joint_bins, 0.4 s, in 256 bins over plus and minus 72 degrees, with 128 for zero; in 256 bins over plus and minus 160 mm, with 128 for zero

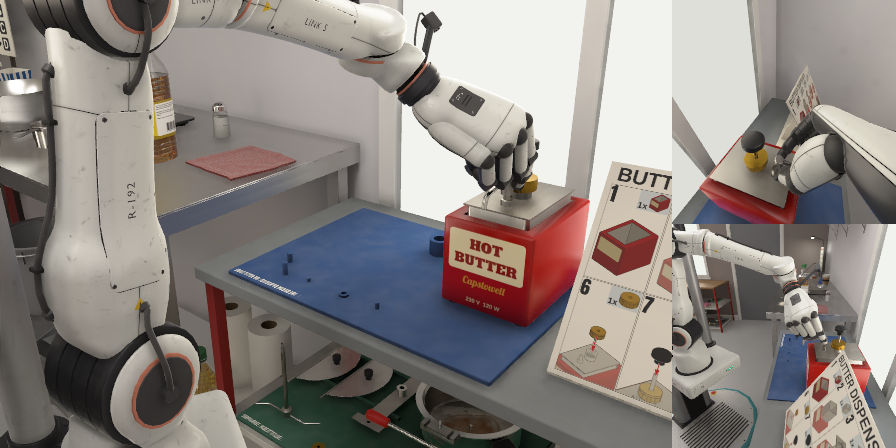R joints -33 0 108 -68 66 109, 630 195 222, 45 24 -86, 49 -87 1, 2, tips 23 49 176, 23 82 178, 9 64 89, -14 61 79, -31 59 72. Torso joints 358. Base. Camera 69 -598 552, 32 86 -39, 94 -35 -3

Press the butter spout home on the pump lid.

128 127 129 128 128 128 0 128 128 128 128 128 128 128 128 128 128 128 128 128 128 128 128 128 128 128
